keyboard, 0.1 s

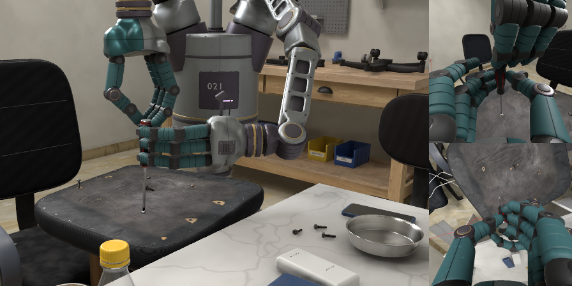R -179 249 1240, 3 100 -1, 89 -3 46, 9, tips 0 -6 226, 37 30 234, 0 30 235, -37 28 234. L -154 307 1227, -100 0 -8, -8 0 100, 24, tips 0 27 231, 37 -65 235, 0 -25 233, -37 -21 237. Camera 461, 0 25 97, 100 -1 0

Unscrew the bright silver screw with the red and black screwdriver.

R> z4 thumb 0 -1 -1 index 0 1 0 ring 0 2 0 L> x15
